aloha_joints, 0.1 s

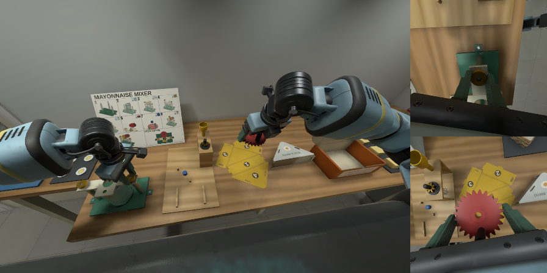R joints 87 55 -67 127 -107 96 61, 423 -228 248, 37 3 -93, 12 -99 1, 89. L joints 91 51 -90 119 -98 88 -38, 388 221 137, 2 1 -100, -96 29 -1, 28. Torso joints 512. Base. Head -8 44. Camera 104 -11 581, 71 -10 -70, -14 -99 0
[1.590, 0.888, -1.562, 2.075, -1.714, 1.535, -0.671, 0.25, 1.518, 0.953, -1.165, 2.224, -1.876, 1.669, 1.072, 0.81, 0.512, 0.000, 0.000, 0.000, -0.141, 0.768]

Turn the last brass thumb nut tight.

[1.590, 0.889, -1.569, 2.088, -1.698, 1.540, -1.044, 0.22, 1.520, 0.954, -1.164, 2.232, -1.874, 1.672, 1.078, 0.71, 0.512, 0.000, 0.000, 0.000, -0.140, 0.767]
